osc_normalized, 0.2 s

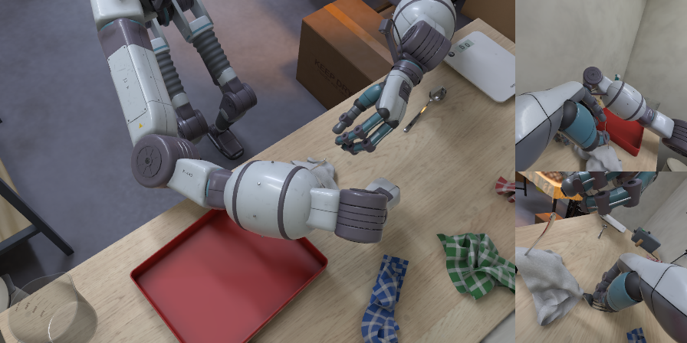R 870 -28 872, -2 0 -100, -13 99 0, 0, tips 20 61 150, 32 60 153, 5 60 151. L 737 -12 1024, -22 -77 -60, -83 48 -30, 22, tips 21 -37 153, 29 -79 155, 6 -79 154. Base. Camera 1069 -467 1790, -41 29 -87, 58 82 0

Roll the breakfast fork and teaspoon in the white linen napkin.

[0.000, 0.000, 0.000, 0.000, 0.000, 0.000, 1.00, -0.004, -0.027, 0.018, 0.001, 0.011, 0.009, 0.001, 0.011, 0.003, 0.013, -0.025, -0.001, 0.115, -0.118, -0.143, 0.63, 0.000, 0.000, 0.000, 0.000, 0.000, 0.000, 0.000, 0.000, 0.000, 0.000, 0.000, 0.000]
